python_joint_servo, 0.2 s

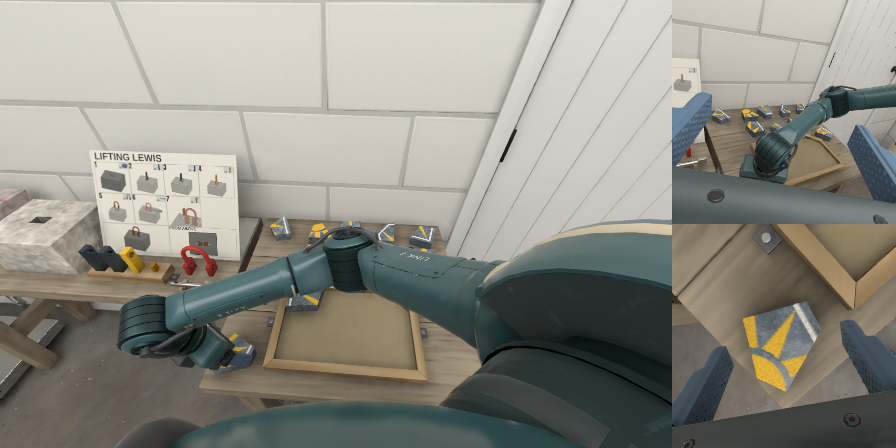R joints 59 1 -87 80 -132 103 145, 417 12 832, 13 -31 -94, -92 -39 1, 87. L joints 11 38 38 125 -60 86 -26, 344 265 1223, 36 -93 -9, -93 -37 3, 110. Torso joints 440. Base. Head -32 42. Camera 100 -44 1374, 63 -39 -67, -53 -85 0
right.servo_j([1.031, 0.014, -1.523, 1.389, -2.300, 1.796, 2.527])
right.gripper.move(0.087)
left.servo_j([0.198, 0.665, 0.660, 2.183, -1.043, 1.509, -0.449])
left.gripper.move(0.110)
torso.move(0.440)
base.move(0.000, 0.000, 0.000)
head.move(-0.557, 0.733)

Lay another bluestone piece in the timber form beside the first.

right.servo_j([1.013, 0.019, -1.539, 1.357, -2.317, 1.756, 2.511])
head.move(-0.554, 0.733)
